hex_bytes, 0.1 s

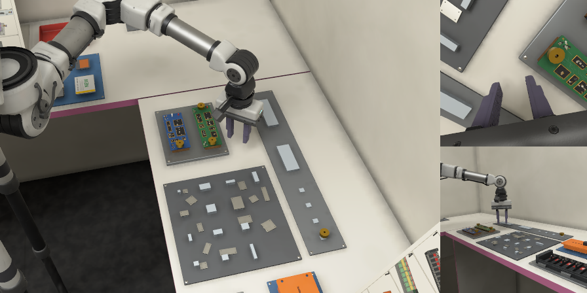R 43 963 950, -1 100 0, -90 -1 44, 34. Base. Camera 1018, 0 73 69, 100 0 0

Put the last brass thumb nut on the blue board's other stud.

8B07107FE8087FB6C0B1F800800800
